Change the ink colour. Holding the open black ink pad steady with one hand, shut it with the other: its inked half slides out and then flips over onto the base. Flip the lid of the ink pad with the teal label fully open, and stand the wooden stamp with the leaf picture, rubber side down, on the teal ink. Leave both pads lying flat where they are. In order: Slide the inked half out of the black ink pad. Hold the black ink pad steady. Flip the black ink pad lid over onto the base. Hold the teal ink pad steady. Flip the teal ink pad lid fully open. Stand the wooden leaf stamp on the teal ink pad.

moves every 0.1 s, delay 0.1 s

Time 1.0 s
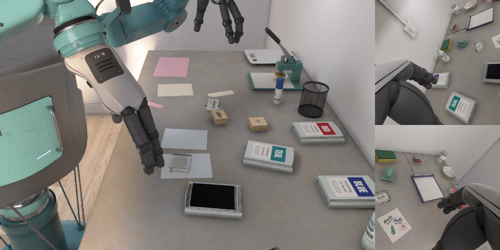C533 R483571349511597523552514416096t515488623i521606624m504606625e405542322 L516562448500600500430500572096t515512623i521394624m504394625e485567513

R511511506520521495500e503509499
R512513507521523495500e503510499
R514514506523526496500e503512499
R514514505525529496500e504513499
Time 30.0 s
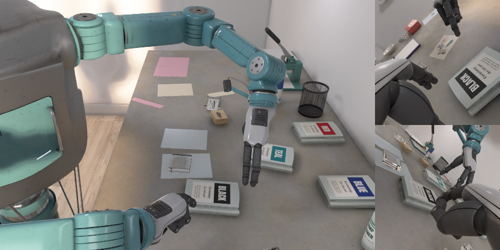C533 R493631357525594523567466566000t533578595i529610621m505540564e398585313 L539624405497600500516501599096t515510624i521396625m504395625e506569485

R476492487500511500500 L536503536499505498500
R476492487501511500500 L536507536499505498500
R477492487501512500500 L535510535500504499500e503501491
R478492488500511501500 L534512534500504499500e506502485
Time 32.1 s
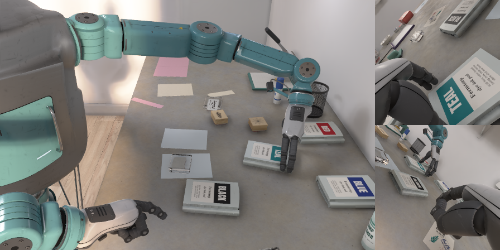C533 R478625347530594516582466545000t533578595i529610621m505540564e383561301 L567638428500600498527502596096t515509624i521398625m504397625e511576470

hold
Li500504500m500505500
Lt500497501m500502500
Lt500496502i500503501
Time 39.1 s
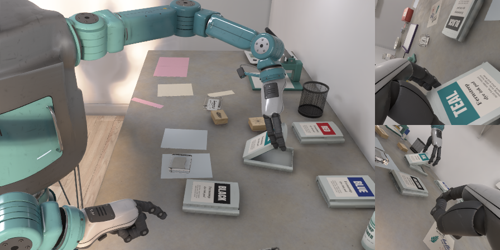C533 R478625347530594517582466545000t533578595i529610621m505540564e383561301 L557620430530595500521493598085t515505625i522412626m503397626e498567500

L479486506503496509500
L486492504
hold
hold
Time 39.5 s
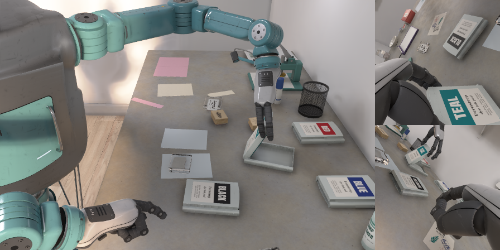C533 R477625347530594517582466545000t533578595i529610621m505540564e383561301 L550615432520598505517492598085t515504625i522412626m503397626e496566502

hold
hold
L493498502500499504500
L486496505500497508500
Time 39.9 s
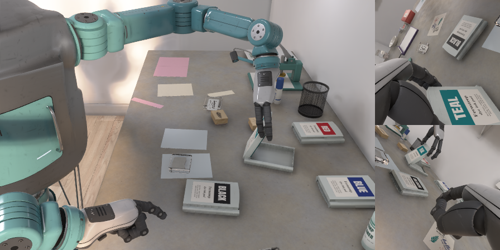C533 R478625347530594517582466545000t533578595i529610621m505540564e383561301 L549615433518598505517492598085t515504625i522412626m503397626e496566502

L481496507500497510500
L479499508500497510500
L478503508499498508500m500499500
L478505509498498506500m501498500
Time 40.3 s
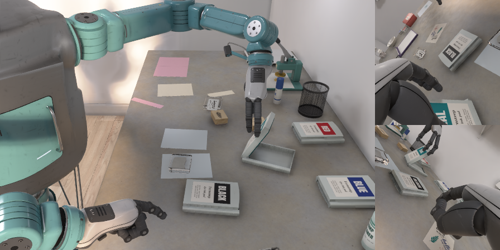C533 R478625347530594517582466545000t533578595i529610621m505540564e383561301 L541615435506600505514494599078t515500626i522416626m503397626e494565504

L477507509497498504500e486500515
L478509508497499503500m501498500
L486506504
hold
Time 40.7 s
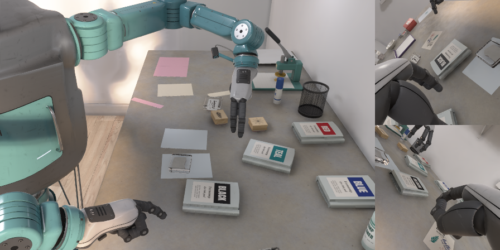C533 R477625348530594517582466545000t533578595i529610621m505540564e383561301 L531618439500600501512499599079t515499626i522417626m504394626e487564511

hold
hold
hold
L517504495499504500500t500511497i499479498m500501499
L534508490499507500500
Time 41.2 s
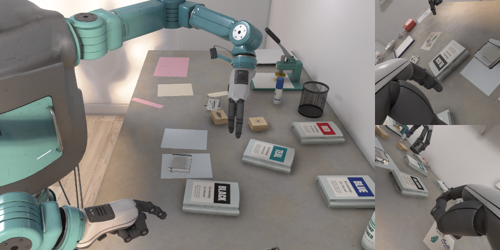C533 R477625348530594516582466545000t533578595i529610621m505540564e383561301 L534618438500600501514499599082t515501626i522412627m504394626e489565509

L541512488499509500500t500510498m500501500
L540513488499509500500
L539514488499509500500
L538517488500508499500
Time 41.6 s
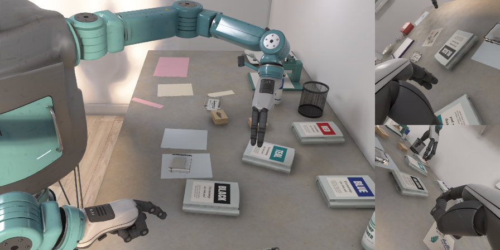C533 R477625347530594516582466545000t533578595i529610621m505540564e383560301 L551624433499600499527502596096t515511623i521396625m504395625e502568493

L536518489500508499500
L533517491500507499500
L523512493500505499500
L510506497
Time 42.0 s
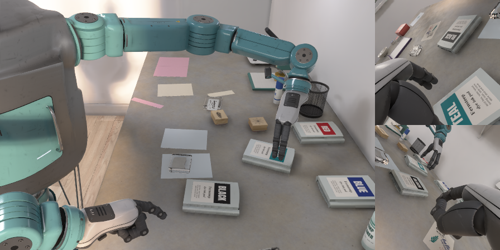C533 R478625347530594516582466545000t533578595i529610621m505540564e383560301 L564631429499600498537502593096t515511623i521396625m504395626e511573473

hold
hold
L501500500500500500500
hold
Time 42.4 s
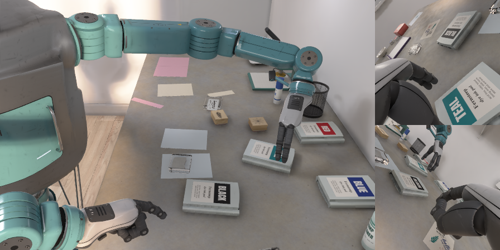C533 R478625347530594516582466545000t533578595i529610621m505540564e383561301 L564631429500600498537502593096t515511623i521396625m504395626e511574472

hold
L504511498t500498501i500502501m500502500
L508520496
L506520496
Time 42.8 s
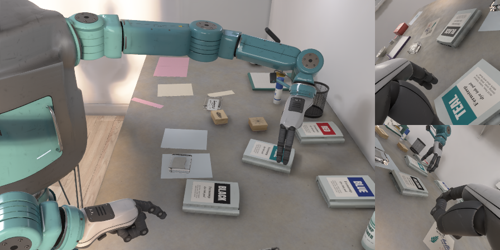C533 R477625347530594516582466545000t533578595i529610621m505540564e383561301 L566635428500600498537502593096t515510624i521397625m504397626e512576466

L502513499
hold
L500502500
hold
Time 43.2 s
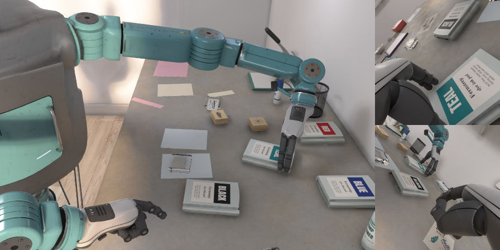C533 R478625347530594516582466545000t533578595i529610621m505540564e383561301 L566638428500600498537502593096t515509624i521398625m504397626e512578464

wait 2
Lt500495500i500504500m500504500
Li500508500
Li500504500m500504500
Li500503500m500505500
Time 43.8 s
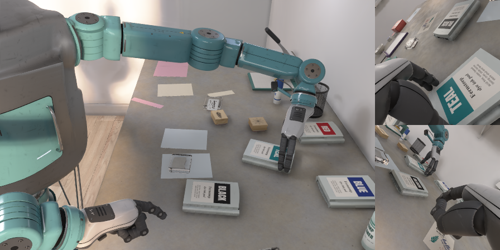C533 R478625347530594517582466545000t533578595i529610621m505540564e383561301 L566638428500600498537502593089t515506624i521404626m504400625e512578464

Lt500503501i500498500
Lt500503500i501500500m500499500
Lt500496501i500504501m500501500
Lt500492502i500507501m500502500
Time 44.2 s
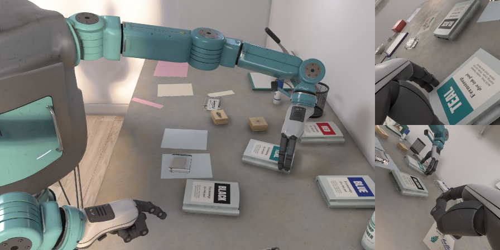C533 R477625347530594517582466545000t533578595i529610621m505540564e383561301 L566638428500600498537502593090t515508624i521403626m504403625e512578464

Lt500491502
Lt500495501i500504500
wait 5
Lm500515500
Lm500516500
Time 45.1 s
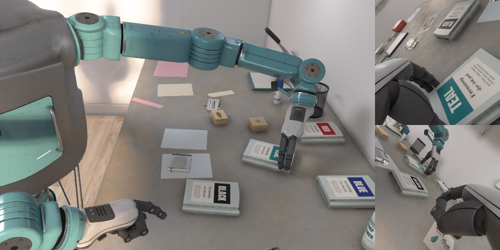C533 R477625347530594517582466545000t533578595i529610621m505540564e383561301 L566638428500600498537502593084t515504625i521406626m504405625e512578464

Lt500495501
Lt500493501m500511500
Lm500508499
hold
hold
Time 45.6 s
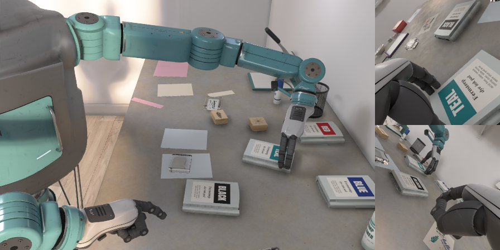C533 R477625347530594517582466545000t533578595i529610621m505540564e383561301 L566638427500600498537502593080t515505625i521409626m504410626e512578464

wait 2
L500503502499499494500
L499502502497499487500
L497502503496500483500
L497501502495500482500
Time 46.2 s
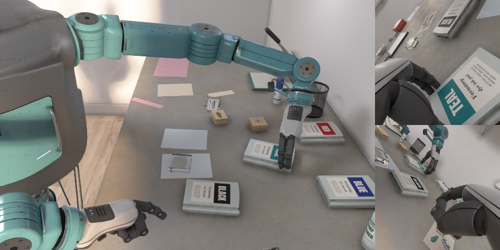C533 R477625348530594517582466545000t533578595i529610621m505540564e383561301 L566638428512599495537500593080t516505625i521408626m504411626e509576479

L497501502495500482500
L497501502495500481500
L497500501495500481500i500501500
L497500501495500482500i500502500
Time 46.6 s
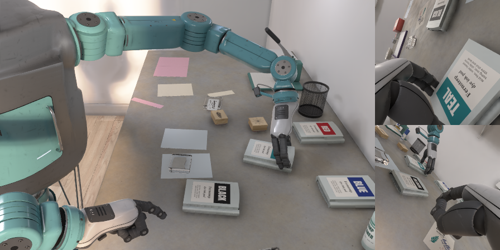C533 R477625348530594517582466545000t533578595i529610621m505540564e383561301 L566637428537592488537497593079t516504625i521408626m504412626e502572493

L498500501496500486500
L498499501497500493500
L498495501497500498500
L498489501
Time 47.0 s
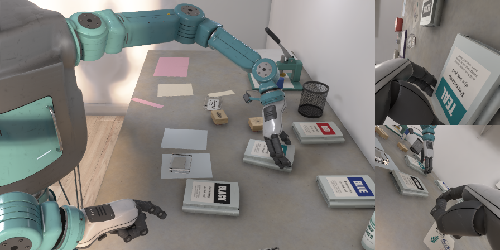C533 R478625347530594517582466545000t533578595i529610621m505540564e383561301 L566637428552584483536496593079t516504625i521409626m504412626e499570498

L498489501498500500500
hold
L500499500
hold
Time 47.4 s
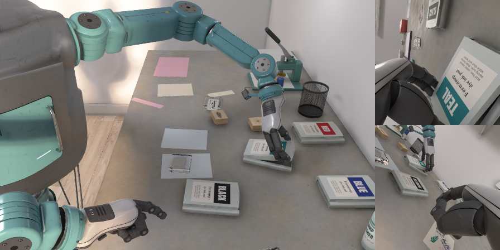C533 R478625347530594516582466545000t533578595i529610621m505540564e383561301 L565634428552584482536498593079t516504625i521409626m504412626e498569499

hold
L500499500
L499499500
L499499500500500499500
L500499500
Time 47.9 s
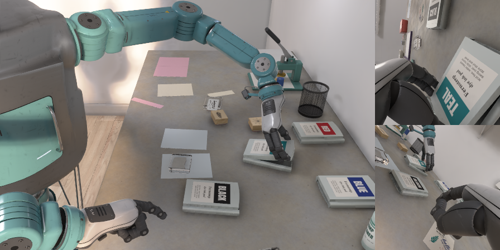C533 R478625347530594516582466545000t533578595i529610621m505540564e383561301 L565633428552583482536498593079t516504625i521410626m504412626e498569500

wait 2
Li500507500
hold
Li500507500
Li501507500
hold
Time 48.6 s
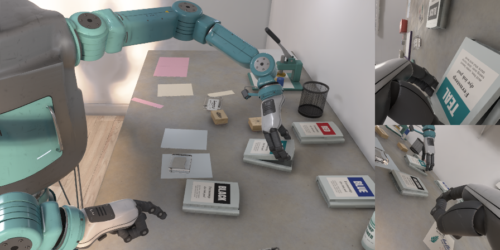C533 R478625347530594517582466545000t533578595i529610621m505540564e383561301 L565633428552583482536498593077t516505625i521413626m504413626e498569500

hold
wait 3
Lm500493500
hold
hold
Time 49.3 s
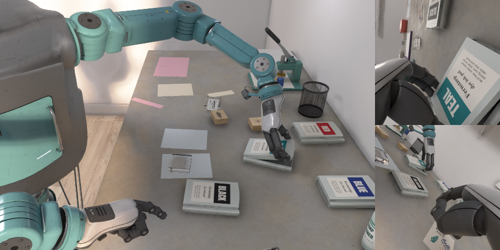C533 R478625347530594517582466545000t533578595i529610621m505540564e383561301 L565633428552583482536498593079t515506625i522413626m504411626e498569500

Lm500493500
Lm500493500
Lm500493499
Lm500493499
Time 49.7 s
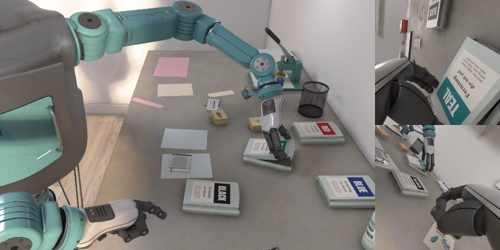C533 R478625347530594517582466545000t533578595i529610621m505540564e383561301 L565633428552583482536498593083t515505625i522413626m504402626e498569500

hold
hold
L497496501497498494500
L494491502495496487500
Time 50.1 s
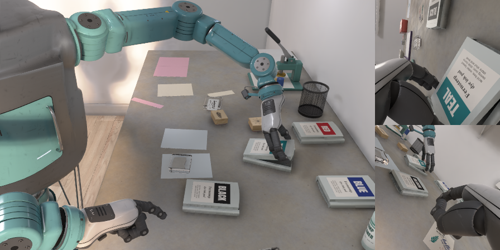C533 R478625347530594517582466545000t533578595i529610621m505540564e383561301 L565633428553583481536498593086t515505625i522413626m504397625e497568501

L492488503494496483500
R500500500 L491488502494496483500e483492519
L490488502495495483500t501494501
L489488502495495482500
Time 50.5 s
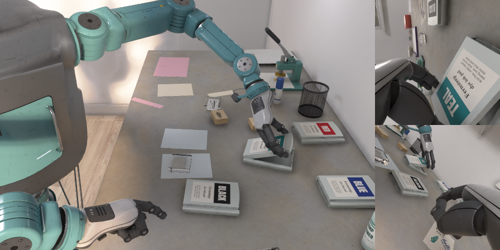C533 R478625347530594517582466545000t533578595i529610621m505540564e383561301 L562628429572566479529499596086t515505625i522413626m504397625e490564509

L487488504495497482500
L486487504495499483500
L482487504495500484500
L477488505496499485500
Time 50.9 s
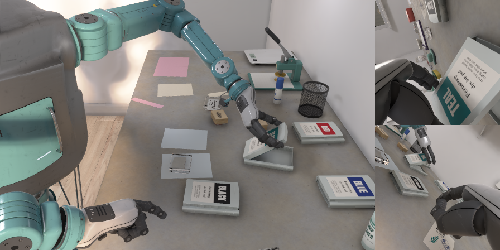C533 R478625348530594517582466545000t533578595i529610621m505540564e383561301 L557621431587544478525499597086t516505625i522413626m504397625e480570516

L472489507496499486500
L470490508496499487500e464521517
L469493507496498491500e464520514
L468496507497498496500
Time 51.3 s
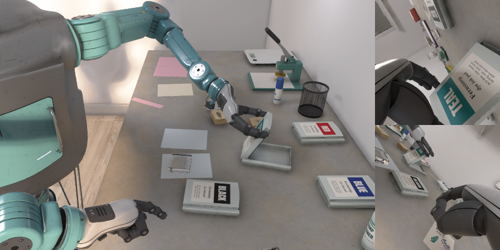C533 R478625348530594517582466545000t533578595i529610621m505540564e383561301 L546616434594525478522500597086t516505625i522413626m504397625e466577523

L468500508498498501500
L470503508499498506500
L479504506500498506500
L491503503
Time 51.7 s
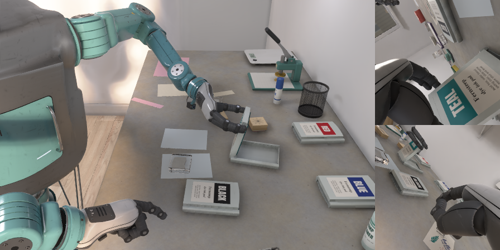C533 R477625348530594517582466545000t533578595i529610621m505540564e383561301 L533616437594527481519503598086t514505625i522413626m504396625e457573526

hold
hold
L495501502500500504500
L491501503501499507500
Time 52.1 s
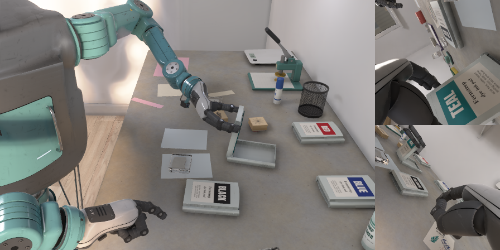C533 R478625347530594517582466545000t533578595i529610621m505540564e383561301 L532616437594528481518503598085t514505625i522413626m504396625e457572526

L488500503502498512500
L488501503503498515500
L487502503503498518500
L487502504502498519500e511456490
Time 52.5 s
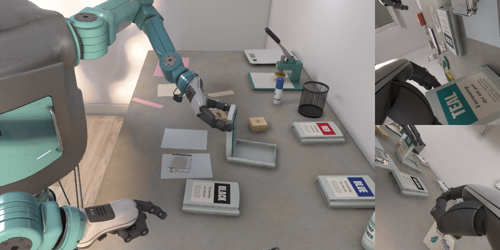C533 R478625347530594517582466545000t533578595i529610621m505540564e383561301 L526617439588545485516503599085t514505625i522413626m504396625e459557525

L488503504502499519500e511456487
L490504503502499518500e511463486
L494503501502499512500
L498502500
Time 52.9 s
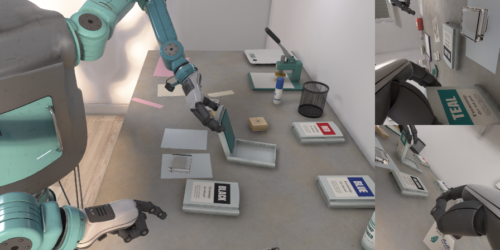C533 R478625347530594516582466545000t533578595i529610621m505540564e383561301 L520618440574567488513504599086t515505625i522413626m504396625e463542520

L500501500
hold
hold
L497503501500500503500
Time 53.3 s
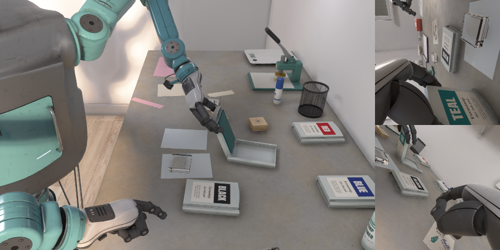C533 R478625348530594517582466545000t533578595i529610621m505540564e383561301 L520619440572568488512504599086t516505625i522413626m504396625e464541520

L493506502500500505500
L493509502499501503500
L495512501498501500500
L497514502498501498500
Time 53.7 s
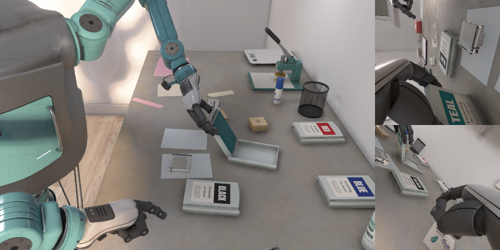C533 R478625348530594517582466545000t533578595i529610621m505540564e383561301 L518622441570570487513506599080t516501625i522417626m504396625e462545522

L498515502498502497500
L500516501497503497500
L502517501497503498500
L503518501498502499500
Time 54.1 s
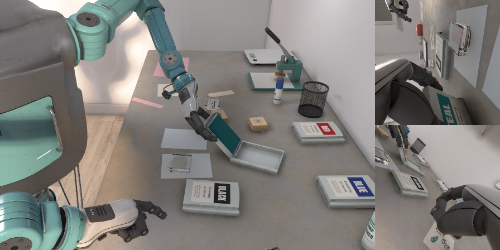C533 R478625348530594517582466545000t533578595i529610621m505540564e383561301 L518629441572567481517509598077t516500626i522419626m504396625e459557525

L502518501499502500500
L501518500499502501500
L500516501499502502500
L500513501500502503500
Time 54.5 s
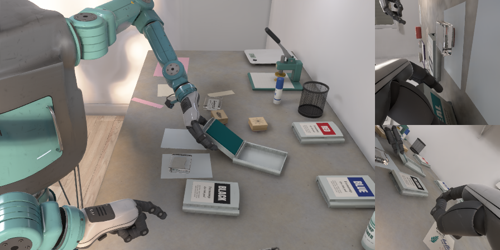C533 R478625348530594517582466545000t533578595i529610621m505540564e383561301 L518636441571567478519511597077t516500626i522419626m504396625e457567526

L500510501500501503500
L500506500
hold
L500500500
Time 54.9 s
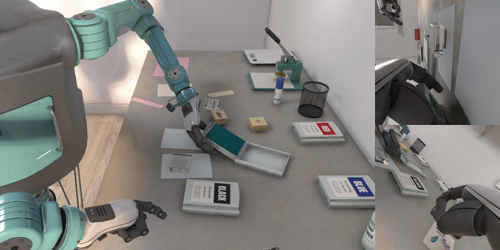C533 R478625347530594516582466545000t533578595i529610621m505540564e383561301 L518639442569569477520512597077t516500626i522419626m504396625e457570526

hold
hold
L495500503501500502500t499501499i499488500m500506501
L489500506501500503500
L487501507501500505500m500506500
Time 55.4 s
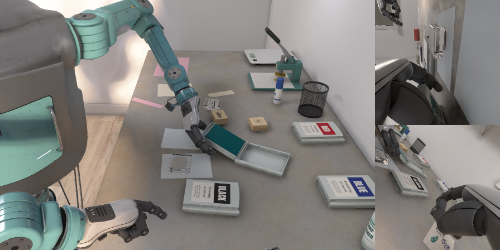C533 R478625347530594517582466545000t533578595i529610621m505540564e383561301 L516639443567571478520511597080t516500625i521410626m504401626e456568527

L488501506501500506500t499500499m500504499
L490500505501500507500m500504500
L491500505502500508500t500497500i500501500m500501500
L492499505502500510500t500490500i500506500m500503500
